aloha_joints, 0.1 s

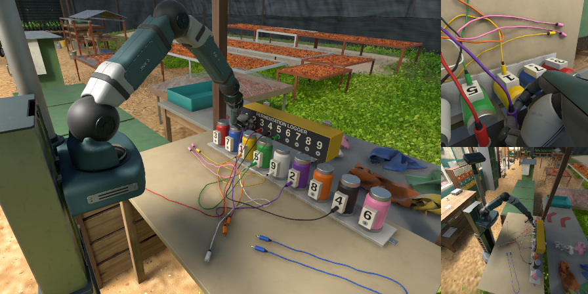R joints -20 45 92 13 -109, 686 185 1077, 73 -34 -59, -18 73 -65, 0, tips 20 34 107, 19 57 109, 6 40 64. Torso joints 820. Base. Camera 5 -672 1540, 46 76 -46, 85 -52 0
[-0.343, 0.791, 1.600, 0.223, -1.909, 0.00, 0.020, 0.034, 0.107, 0.019, 0.057, 0.109, 0.006, 0.040, 0.064, 0.820, 0.000, 0.000, 0.000]

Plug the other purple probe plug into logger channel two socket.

[-0.339, 0.815, 1.553, 0.246, -1.924, 0.00, 0.020, 0.057, 0.092, 0.023, 0.035, 0.093, 0.006, 0.040, 0.064, 0.820, 0.000, 0.000, 0.000]
